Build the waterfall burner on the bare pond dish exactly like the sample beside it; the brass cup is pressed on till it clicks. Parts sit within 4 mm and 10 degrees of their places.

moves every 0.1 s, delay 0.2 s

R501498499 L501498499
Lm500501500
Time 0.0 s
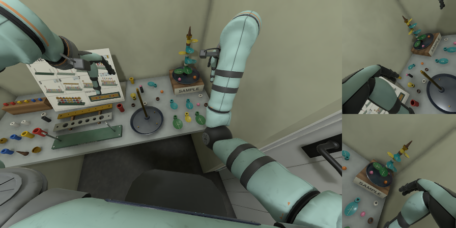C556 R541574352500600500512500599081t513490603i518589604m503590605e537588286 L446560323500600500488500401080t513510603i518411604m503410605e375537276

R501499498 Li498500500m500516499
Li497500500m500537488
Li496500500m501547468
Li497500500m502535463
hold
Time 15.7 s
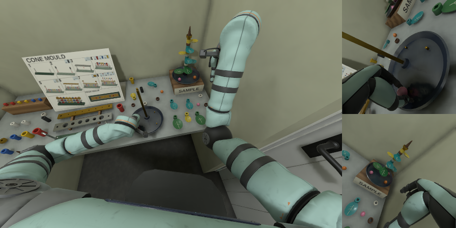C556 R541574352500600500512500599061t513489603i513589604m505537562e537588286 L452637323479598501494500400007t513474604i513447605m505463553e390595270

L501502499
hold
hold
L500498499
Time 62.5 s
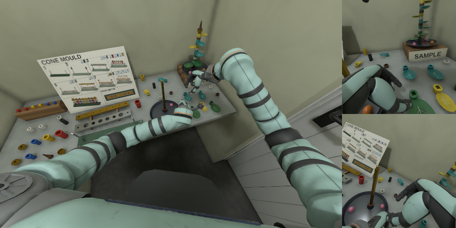C556 R518588342460591487470500595019t513518605i513561605m505537562e589588282 L524629348555577533552500414020t513483605i512438605m506464562e443606288

L509513512
L510514513
L507514508
L503511503
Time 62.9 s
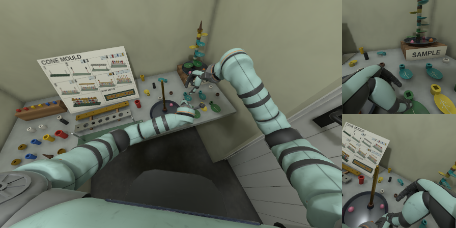C556 R518588342460591487470500595019t513518605i513561605m505537562e588588282 L528635353555577533552500414020t513483605i512438605m506464562e448604290

L501505500
hold
L499500499
hold
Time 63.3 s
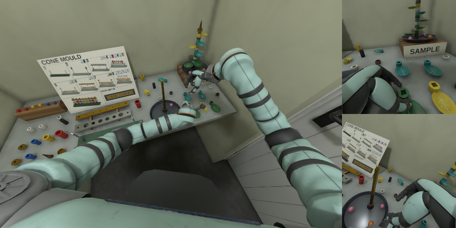C556 R518588342460591487470500595019t513518605i513561605m505537562e589588282 L529638354555577533552500414020t514483605i512438605m506464562e449604290

Lt499497500i500503500
Lt498494500i500505500
Li500506500
L499499500t498494500i500506500
Lt498495500i500506500
Lt499495500i501506500
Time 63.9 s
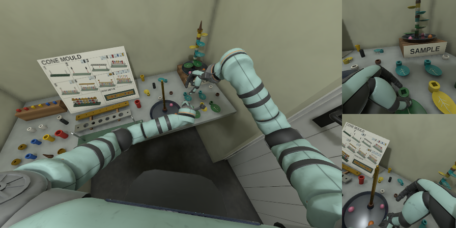C556 R518588342460591487470500595019t513518605i513561605m505537562e588588282 L529638354555577533552500414013t514479605i512443605m506464562e449604290

Lt499497499i501503499
Lt499492498i501507498m500500499
Lt499487496i501511496m500500497
Lt500486496i502512496
Lt499486496i502513496m500500497
Lt499488497i502511497m500500497
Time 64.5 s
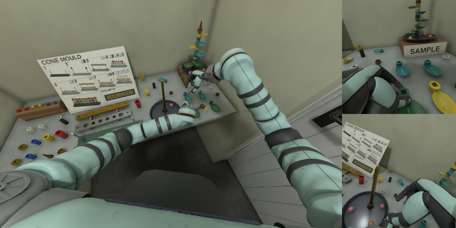C556 R518588342460591487470500595019t513518605i513561605m505537562e588588282 L529638355555577533552500414008t515476605i513446605m506464559e449604290

L498498498t499492498i501507498
L493493492500502500500t499493498m500500497e488500502
L486486485500506500500
L477478477501509501500m500499498
L470469471501512501500t501491498i501508498
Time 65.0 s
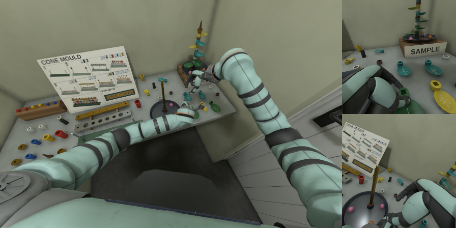C556 R518588342460591487470500595019t513518605i513561605m505537562e588588282 L526635351556577531548500412009t513477605i513446605m506464556e443604290

L469460469500517501500t501490498i501509498m500499499e449491502
L471454472499521502500t501488497i501511497m500500499e448478510
L475451478499525502500t501488497i502512497m500500499e450466515
L480449483499528501500t501487496i502513496m500500499e454456518
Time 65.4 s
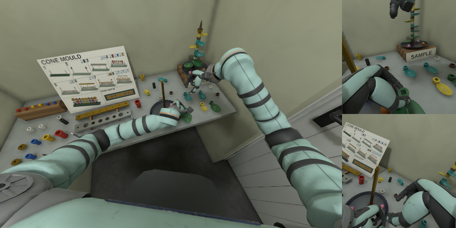C556 R518588342460591487470500595019t513518605i513561605m505537562e589588282 L514619339560578518526502403009t513476605i513446605m506462554e422601290

L485451489499529501500
L489454494499530501500t502487496
L491457498499530500500
L493460501499529500500
